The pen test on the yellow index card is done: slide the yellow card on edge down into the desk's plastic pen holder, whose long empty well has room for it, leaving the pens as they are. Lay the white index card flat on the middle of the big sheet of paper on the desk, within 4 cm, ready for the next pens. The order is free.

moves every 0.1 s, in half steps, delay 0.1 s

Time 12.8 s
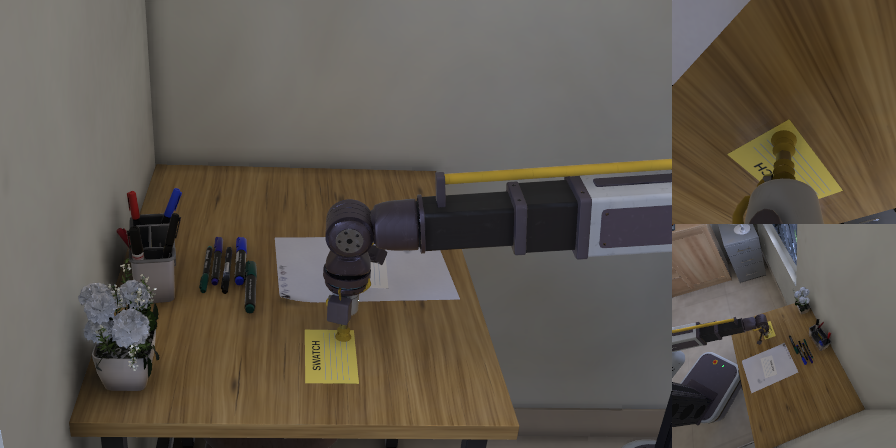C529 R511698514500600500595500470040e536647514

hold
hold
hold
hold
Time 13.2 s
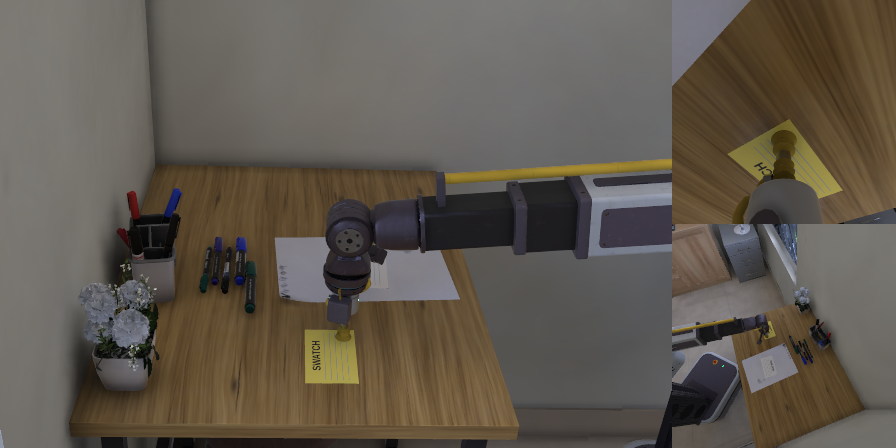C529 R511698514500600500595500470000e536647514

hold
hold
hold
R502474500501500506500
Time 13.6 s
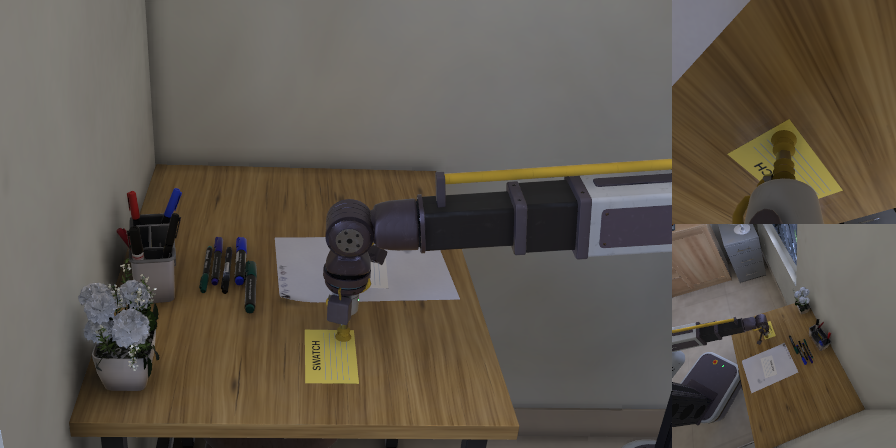C529 R511698514500600500595500470000e536647514

R502446500502500512500
R504430499509496521500
R502432500516494528500
R500432500521494533500
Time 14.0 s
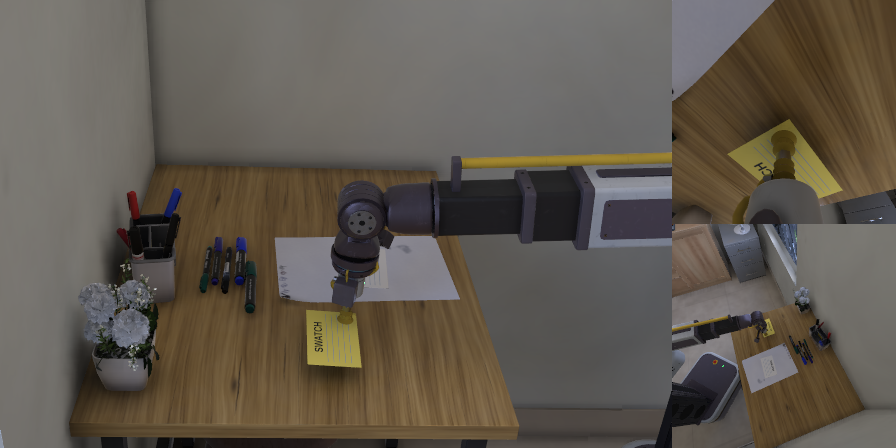C529 R512689514491600504595510472000e540640513

R498430500523494535500
R494430503523492535500
R491432505523492535500
R485432508521492535500
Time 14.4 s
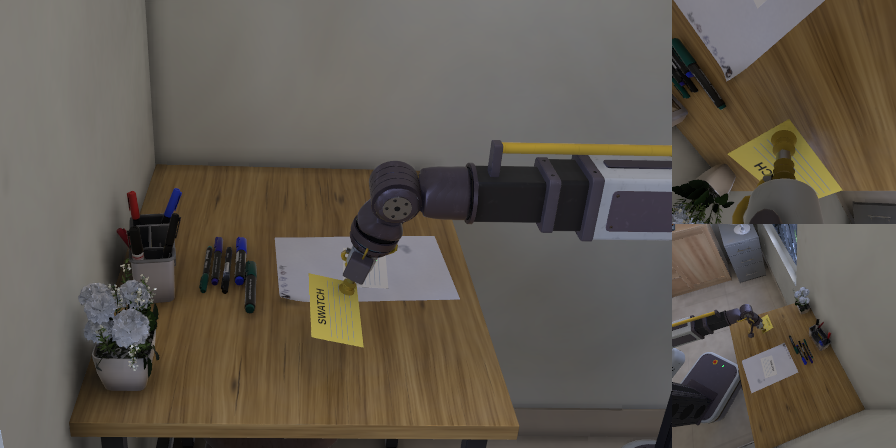C529 R511675515468593518591535480000e550631508

R481432511521494535500
R474432514523494533500
R468434517523494533500
R461436520523492533500
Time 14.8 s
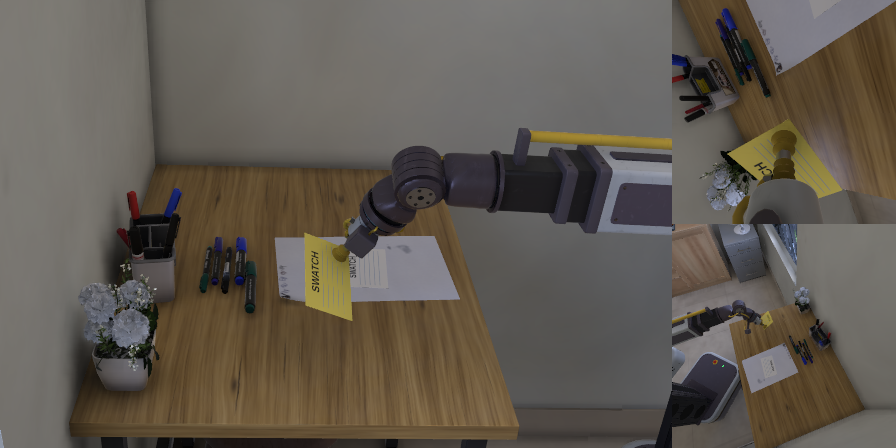C529 R506660517445578530580560492000e557624505

R453438525525492533500
R446442528527492532500
R440446531527492530500
R434450534528490528500
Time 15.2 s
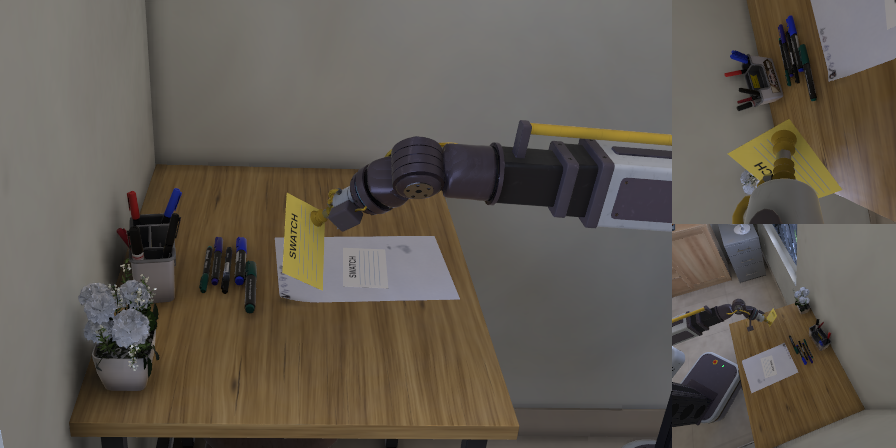C529 R497649522430560538567574506000e556622505

R431454537530490528500
R425458539530488526500
R421462542530486524500
R415466543532486522500
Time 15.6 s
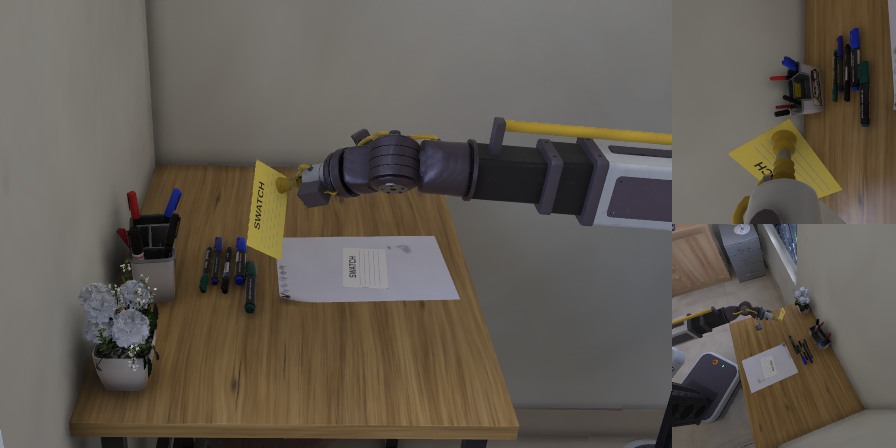C529 R483640529418539542552581526000e549623509

R414468545534486521500
R411472544533484519500
R410476546533482515500
R408480546534480513500
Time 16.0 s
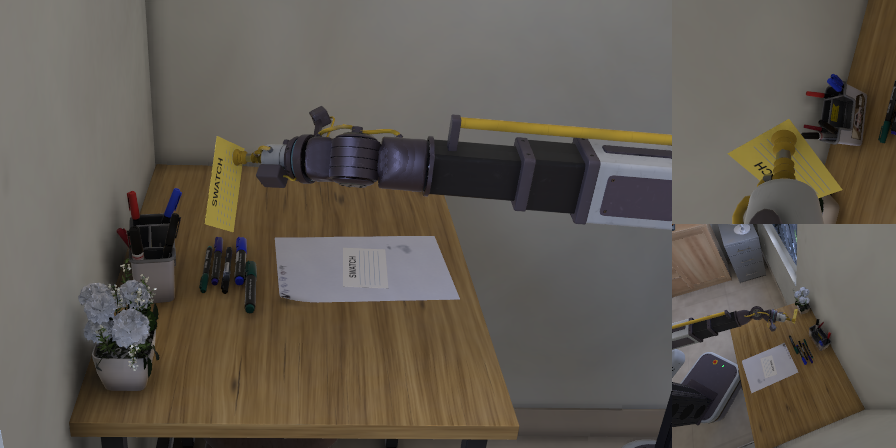C529 R466634538410518539537579549000e536626517

R408482548534478511500
R408486548534478509500
R406488548533476505500
R408492546533476503500
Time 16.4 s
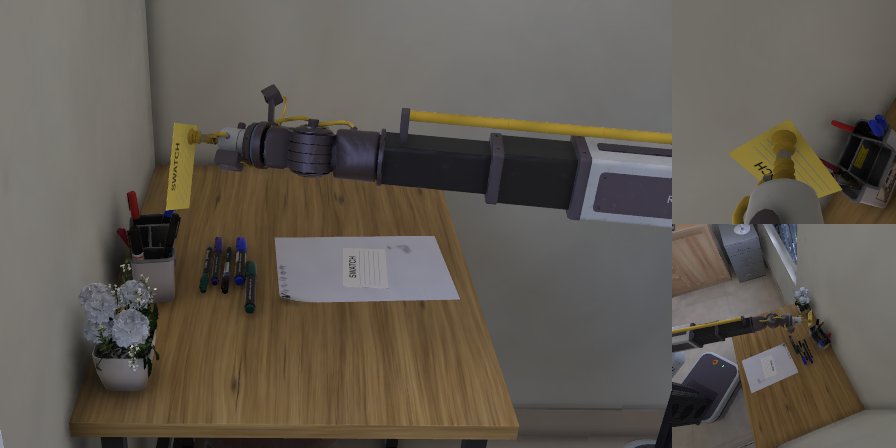C529 R448631548404504528524567570000e521629529

R412492546531476502500
R423496540526480500500
R438498531520484499500
R466498517512490498500
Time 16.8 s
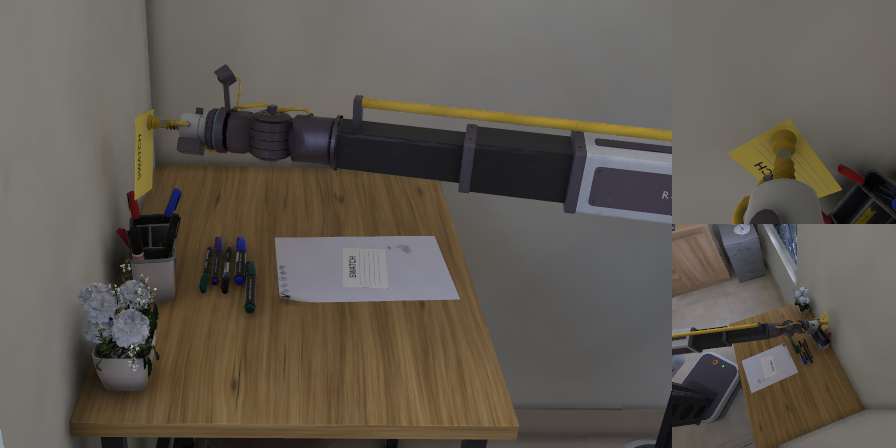C529 R431630556401500514512552585000e505630544

R487498506
hold
hold
hold
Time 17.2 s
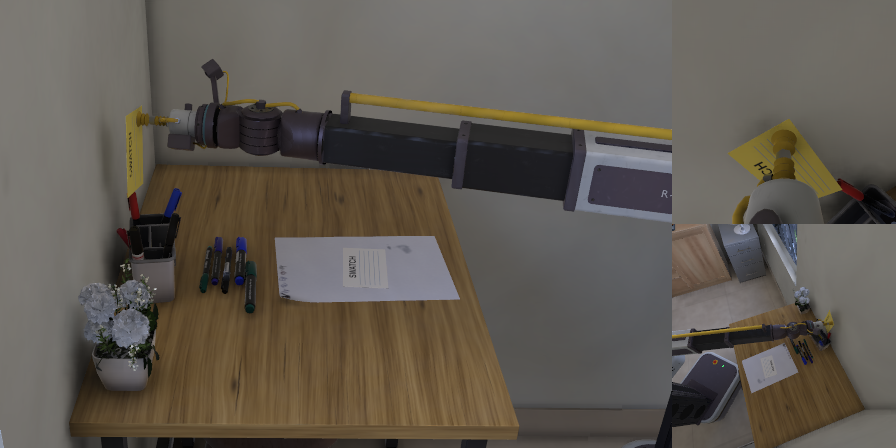C529 R428630557401500511509548587000e501630548

R500520498
R500542498
R499558496
R499562496
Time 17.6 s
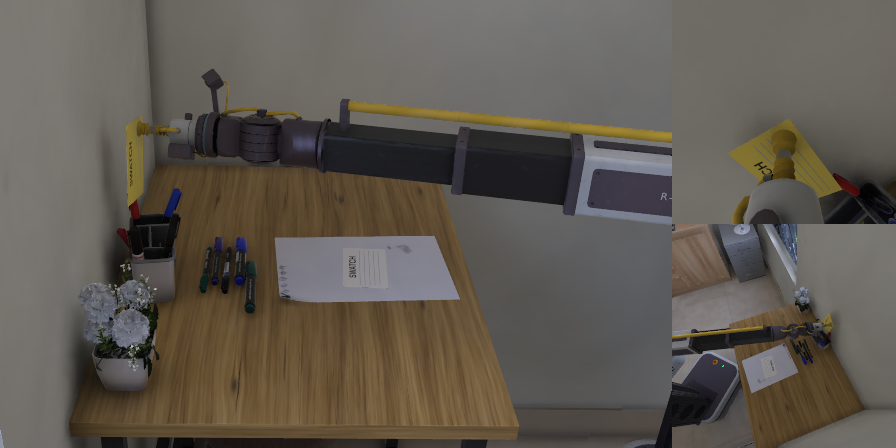C529 R428635557401500511509549587000e501633547

R501562496
R500556498
R502544498
R502532498
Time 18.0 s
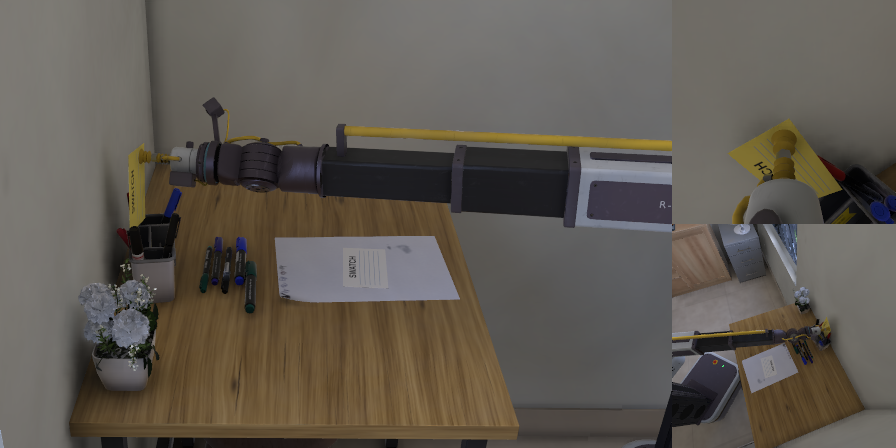C529 R428647557401500511509549587000e501643547

R504520501
R505514505
R505512505
R503512504
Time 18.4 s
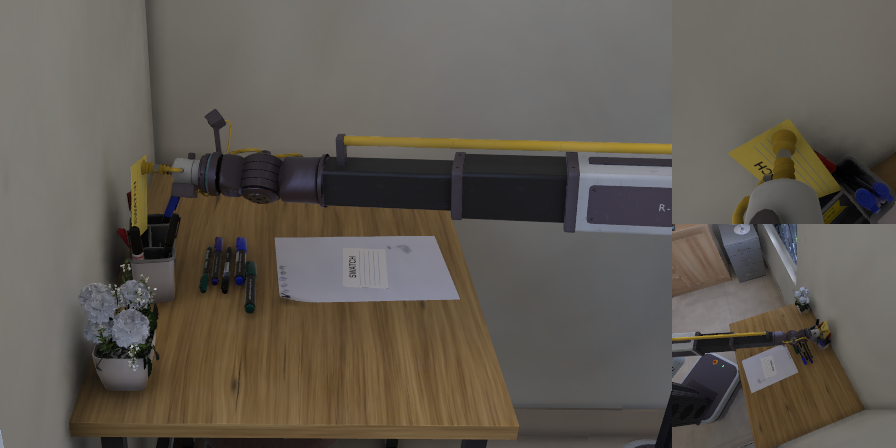C529 R429651557401500511509549587000e501648547

R500514500
R500516498
R500514498
hold
